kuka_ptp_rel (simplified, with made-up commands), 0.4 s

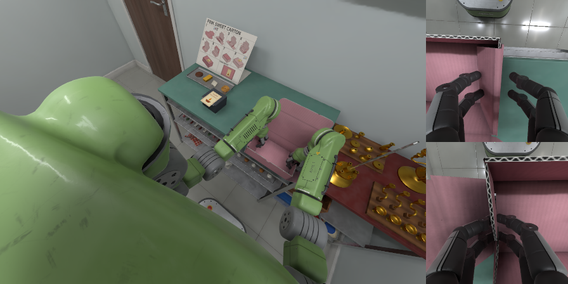R joints -11 2 50 56 129 135 49, 537 -111 822, 1 0 -100, -2 100 0, 0, tips 18 -8 146, 18 5 146, -18 6 145, -18 -7 145. L joints -10 -6 59 58 128 137 49, 524 122 846, 5 0 -100, -3 100 -1, 49, tips 19 29 146, 18 -36 148, -18 -31 146, -18 29 146. Torso joints 679. Base. Camera 84 42 1508, 38 31 -87, 64 -77 0

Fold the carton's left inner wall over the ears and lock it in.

R: GRIP(0.5)
L: PTP_REL {A1 0.56, A2 -0.21, A3 -0.77, A4 0.45, A5 0.73, A6 -1.00, A7 0.15}
L: GRIP(41.9)
L: SET_index({index_x 0.0, index_y 5.4, index_z -1.2})
L: SET_middle({middle_x 0.0, middle_y 1.4, middle_z -0.1})
